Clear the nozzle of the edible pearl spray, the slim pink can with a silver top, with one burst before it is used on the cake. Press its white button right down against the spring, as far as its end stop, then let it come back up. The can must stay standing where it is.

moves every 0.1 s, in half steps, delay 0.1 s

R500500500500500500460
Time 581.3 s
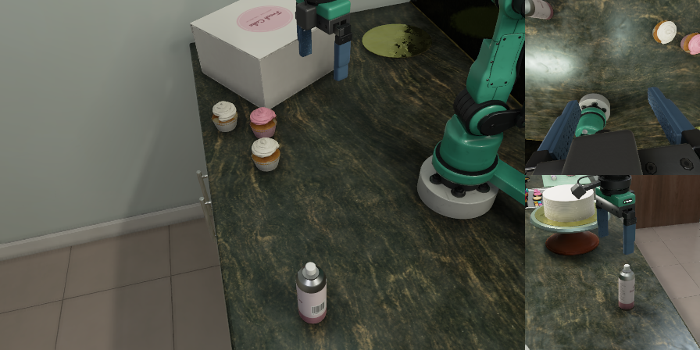C546 R514591392500600499448500586076

R499504489500500500460
R496510470500500500460
R491518450
R487524434
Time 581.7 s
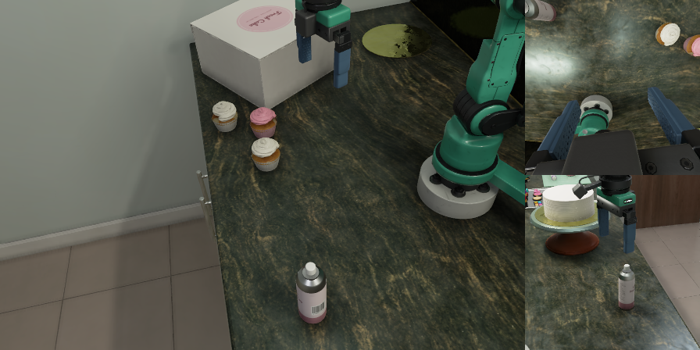C546 R513592387500600500448500586068

R486528423500500500460
R485534415500500500464
R485536413
R485536415
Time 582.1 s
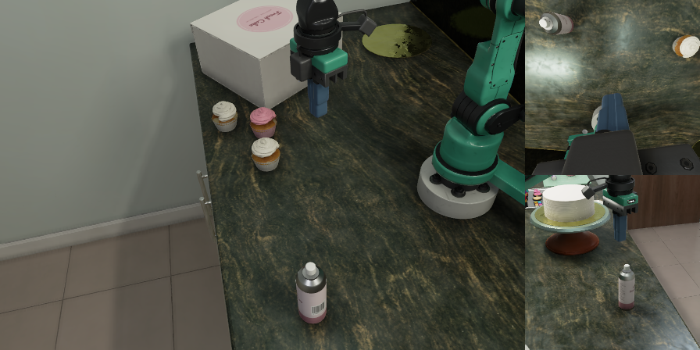C546 R510599370500600500448500586000

R485540413
R486542417
R486546417
R485550419
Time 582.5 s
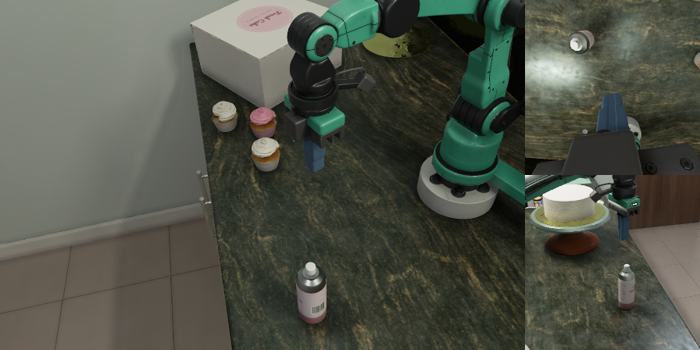C546 R507608352500600500448500586000

R487552430
R488554440
R492552454
R495546467
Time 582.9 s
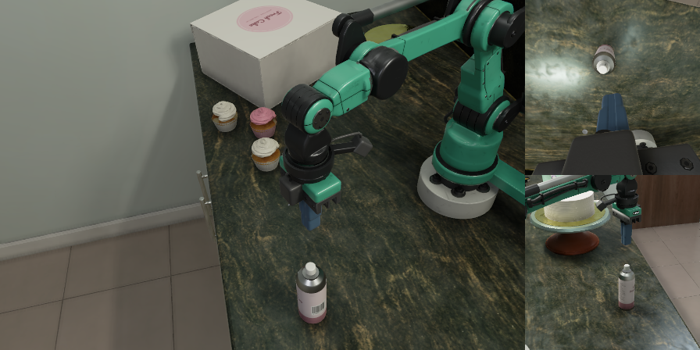C546 R505619337500600500448500586000

R497536482
R498526493
R501516498
hold
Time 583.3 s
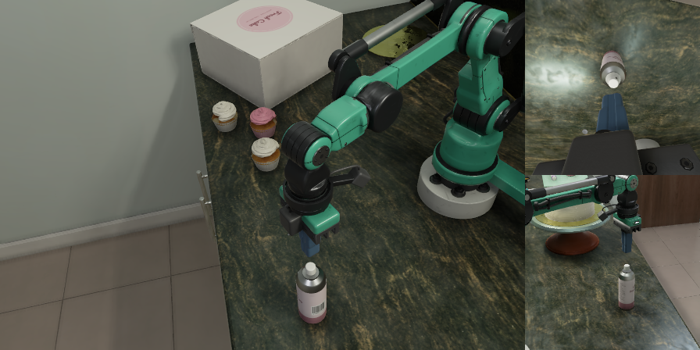C546 R504626334500600500448500586000

hold
R500502500
R499510502
R499522504
R499530504
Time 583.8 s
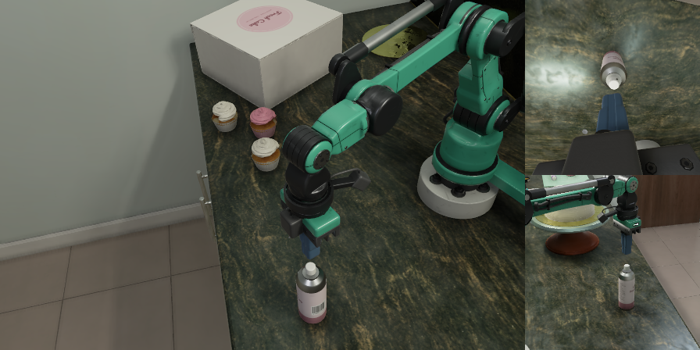C546 R504628334500600500448500586000

R499534502
R500532500
R500526500
R500522500
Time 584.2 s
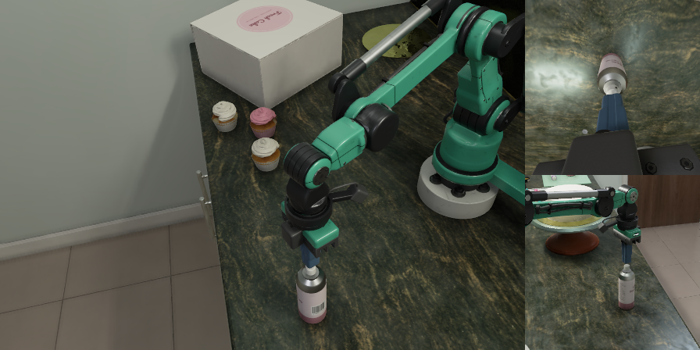C546 R504635335500600500448500586000

R500520500
R500522500
R500526500
R500528500
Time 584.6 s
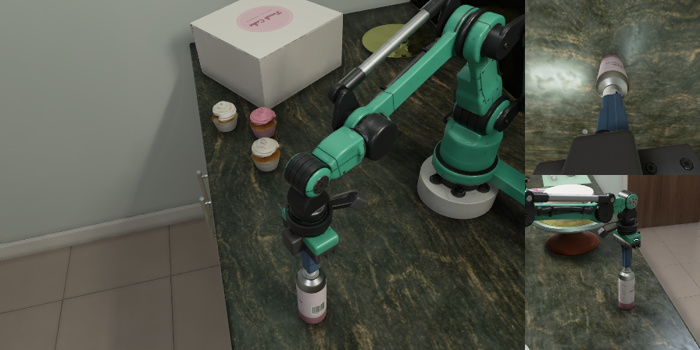C546 R504637335500600500448500586000

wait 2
R500502500500500500540
R500476500500500500540
R500450500500500500540
R500432500500500500540
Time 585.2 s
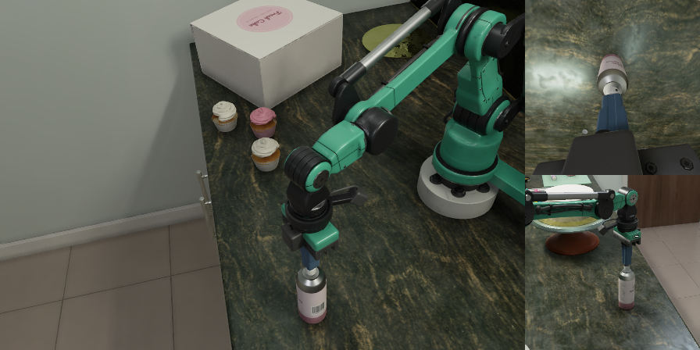C546 R504632335500600500448500586006

R500430500500500500540
R500436500500500500540
R500452500500500500530
R500470500
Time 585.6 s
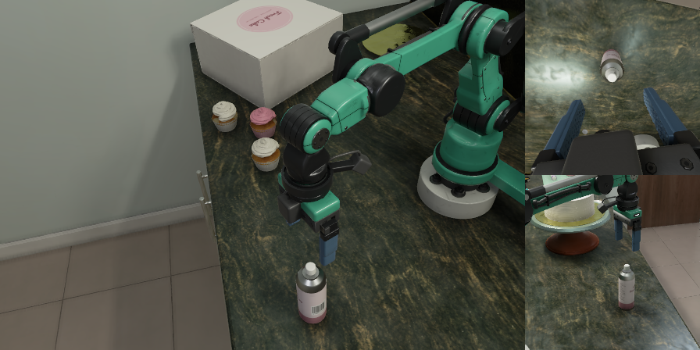C546 R504619335500600500448500586076

R500486500
R500496500
hold
hold
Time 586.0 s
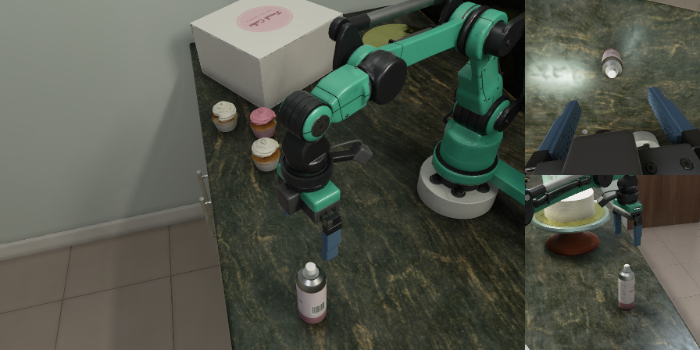C546 R504617335500600500448500586076

hold
hold
hold
hold
